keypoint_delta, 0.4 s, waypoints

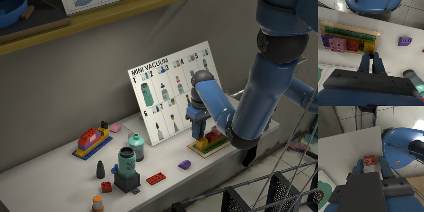R 430 1114 1629, 0 100 0, 66 0 -75, 49. L 172 1066 1481, 0 100 0, -75 0 -66, 14. Base. Camera 1132, 2 54 84, 100 -3 0

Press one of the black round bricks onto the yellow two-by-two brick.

R499500502500501499500500499 L501502499506501505494501495 B500500500
